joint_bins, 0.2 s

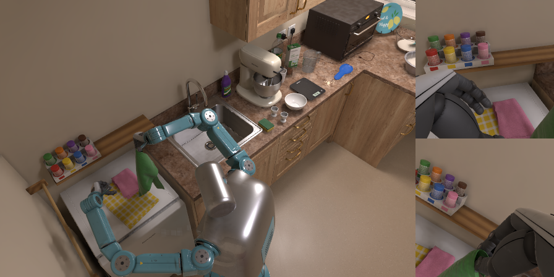R joints 132 25 -91 88 76 -90 92, 580 -106 1260, 23 17 -96, 88 -45 14, 0, tips 14 39 125, 20 48 125, 5 47 125. L joints 104 33 -76 68 104 -60 32, 637 101 1164, -15 -58 -80, -97 25 -1, 46, tips 15 -16 124, 21 -77 125, 4 -77 125. Torso joints 289. Base. Camera -193 579 2399, 32 -58 -75, -91 -41 -6

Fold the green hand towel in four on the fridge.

135 115 128 109 131 117 111 0 128 128 128 128 128 128 128 128 128 114 125 135 122 138 135 117 121 128 128 128 128 128 128 128 128 128 128 128 128 128
